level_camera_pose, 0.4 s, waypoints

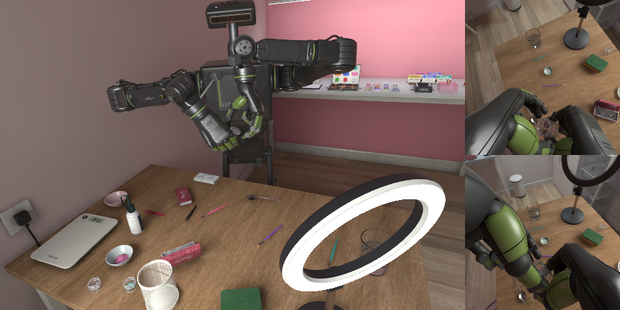R -24 344 764, 35 78 52, 46 34 -82, 2, tips 16 31 123, 18 49 124, 6 46 61, -10 43 56, -22 42 51. L -12 295 758, -57 82 -2, -78 -54 30, 42, tips 15 -18 124, 23 -75 125, 6 -75 125, -10 -41 66, -21 -39 59. Base. Camera 621, -4 45 89, 100 8 0
R494586441535578552546534418002t500500500i500500500m500500500r500500500l500500500 L497574439443582498422446530042t500500500i500500500m500500500r500500500l500500500 B500500500

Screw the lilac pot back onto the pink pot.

R494586441535578552546534418000t504530488i504474485m500499502r500500501 L497574439443582498430450450042t500499500l500501501
